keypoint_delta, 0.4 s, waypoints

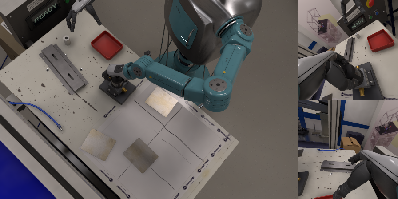R -178 1140 736, 14 88 -46, -96 0 -29, 96, tips 15 -12 123, 21 106 124, 4 106 125. L -41 1210 532, 0 100 -1, 97 0 -23, 43, tips 16 -18 124, 22 -76 125, 4 -76 125. Base. Camera 1324, 7 94 34, 100 -8 0

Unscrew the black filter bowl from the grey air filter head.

R500501500500500500500500500 L499500499482500537519500463t502469491i499522494m501511497 B500500500
